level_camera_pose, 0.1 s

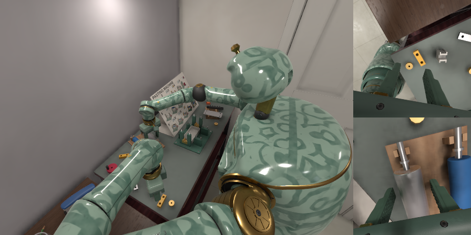R -164 674 689, 0 100 0, -72 0 -70, 62. L -94 564 304, 1 100 0, -37 0 93, 41. Base. Camera 1514, -2 61 79, 100 3 0
R459669422500600500428500430062 L477641326501600500463500593041 B500500500

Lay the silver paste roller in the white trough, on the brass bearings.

hold
